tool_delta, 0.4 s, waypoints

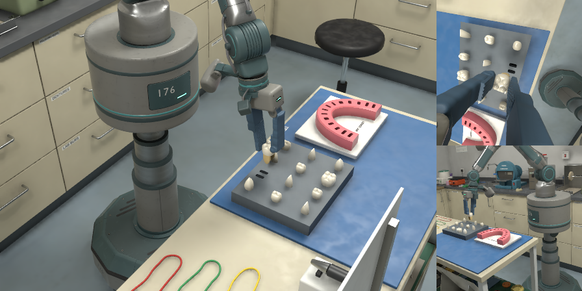R 100 776 1008, 17 98 -13, -77 21 60, 28. Base. Camera 1767, 0 61 79, 100 0 0

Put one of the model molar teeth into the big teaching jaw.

R373469485499510548492 B500500500
